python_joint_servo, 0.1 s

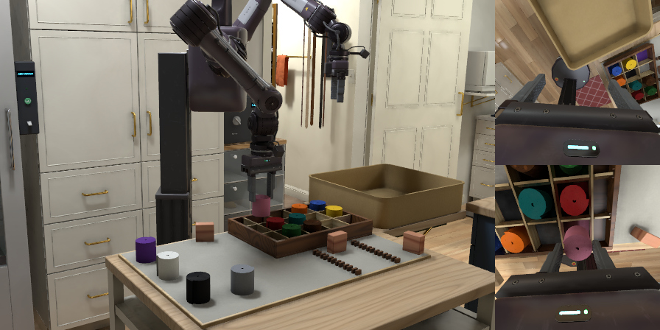R joints 42 115 -86 141 -48 -17 -13, 178 -380 119, 0 0 -100, -84 -54 0, 51. L joints 151 -8 -134 96 -27 55 -159, 441 -55 373, 0 0 -100, 0 -100 0, 110. Torso joints 885. Base. Camera 108 -1868 523, 2 98 -21, 100 -2 1
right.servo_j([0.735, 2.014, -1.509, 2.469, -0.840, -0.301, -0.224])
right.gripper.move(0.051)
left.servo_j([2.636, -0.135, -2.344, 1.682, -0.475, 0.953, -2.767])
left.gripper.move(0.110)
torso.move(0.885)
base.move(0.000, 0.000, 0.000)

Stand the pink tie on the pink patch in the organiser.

right.servo_j([0.730, 1.994, -1.514, 2.462, -0.833, -0.315, -0.218])
right.gripper.move(0.041)
left.servo_j([2.637, -0.134, -2.343, 1.683, -0.475, 0.952, -2.767])
